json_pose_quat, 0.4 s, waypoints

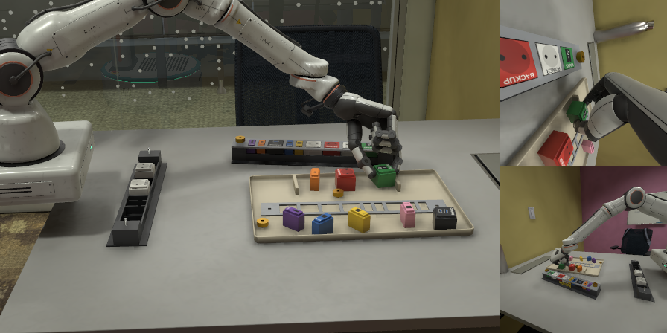R 868 51 45, 10 -65 -75, 99 16 0, 19, tips 22 40 176, 21 99 178, 9 61 93, -13 58 83, -30 57 76. Base. Camera 420 -1419 741, 8 91 -41, 99 -10 -2
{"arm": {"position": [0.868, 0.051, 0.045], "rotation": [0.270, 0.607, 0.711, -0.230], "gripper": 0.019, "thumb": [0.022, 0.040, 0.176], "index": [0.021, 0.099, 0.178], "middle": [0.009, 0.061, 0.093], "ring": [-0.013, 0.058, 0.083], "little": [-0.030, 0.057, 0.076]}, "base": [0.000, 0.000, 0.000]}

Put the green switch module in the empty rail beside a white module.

{"arm": {"position": [0.850, 0.057, 0.104], "rotation": [0.269, 0.609, 0.711, -0.228], "gripper": 0.005, "thumb": [0.022, 0.055, 0.172], "index": [0.023, 0.081, 0.174], "middle": [0.009, 0.063, 0.089], "ring": [-0.014, 0.060, 0.080], "little": [-0.030, 0.059, 0.073]}}
